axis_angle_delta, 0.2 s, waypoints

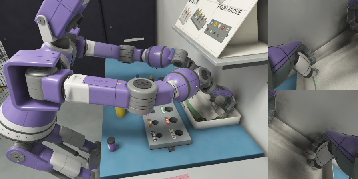R 757 -104 44, 16 0 -99, 99 -1 16, 27, tips 16 26 124, 21 68 125, 4 67 125, -13 67 122. L 755 73 45, 16 0 -99, -99 1 -16, 24, tips 15 -27 125, 21 -66 125, 4 -66 126, -12 -66 121. Base. Camera 326 -762 597, 6 85 -52, 99 -12 -8

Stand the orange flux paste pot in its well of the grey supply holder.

right position: 0.0 0.0 0.0; gripper: 2.5; thumb: 0.0 0.1 0.0; index: 0.0 -0.1 0.0; middle: 0.0 0.1 0.0; ring: 0.0 0.0 0.0
left position: -0.1 0.0 0.0; gripper: 2.4; thumb: 0.0 0.0 0.0; index: 0.0 -0.1 0.0; middle: 0.0 0.1 0.0; ring: 0.0 0.0 0.0
base: 0.0 0.0 0.0
